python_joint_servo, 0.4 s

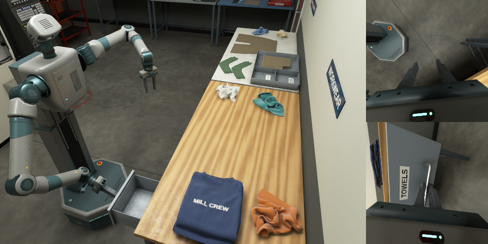R joints 22 48 -91 103 -45 -65 24, 490 -275 681, 87 0 -49, -49 0 -87, 12. L joints 109 84 -121 131 83 -80 16, 397 448 987, 0 0 -100, 50 87 0, 60. Torso joints 788. Base. Camera 1147 -934 1941, -26 73 -63, 95 33 -2
right.servo_j([0.386, 0.830, -1.590, 1.796, -0.782, -1.126, 0.418])
right.gripper.move(0.012)
left.servo_j([1.909, 1.474, -2.116, 2.278, 1.454, -1.389, 0.288])
left.gripper.move(0.060)
torso.move(0.788)
base.move(0.000, 0.000, 0.000)

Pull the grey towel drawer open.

right.servo_j([0.363, 0.839, -1.594, 1.814, -0.797, -1.140, 0.422])
right.gripper.move(0.000)
